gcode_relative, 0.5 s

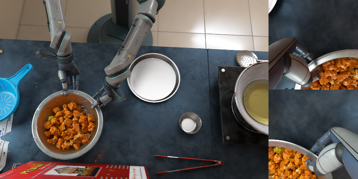R 757 131 72, 84 45 -30, -26 -15 -96, 8, tips 15 35 122, 21 56 121, 4 59 123, -12 56 119, -28 57 108. L 766 268 78, 72 -51 -47, 38 -27 88, 11, tips 15 -35 122, 21 -61 122, 4 -60 123, -13 -57 120, -27 -59 108. Camera 973 505 1101, -31 -11 -94, -39 92 2

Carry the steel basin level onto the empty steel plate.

T1 G91 G1 X0.0 Y0.0 Z0.0 A0.0 B0.0 C0.0 S0.0
T1 M100 (thumb) 1.1 9.2 -3.8
T1 M100 (index) 0.8 -5.1 -1.0
T1 M100 (middle) 0.0 -1.9 -0.6
T1 M100 (ring) 0.0 -1.5 0.0
T1 M100 (little) -0.3 -1.6 -0.1
T2 G91 G1 X0.3 Y-0.4 Z-0.5 A0.0 B0.0 C0.0 S4.1
T2 M100 (thumb) 0.1 -7.2 0.1
T2 M100 (middle) 0.0 -2.1 0.3
T2 M100 (little) -0.3 0.2 0.0
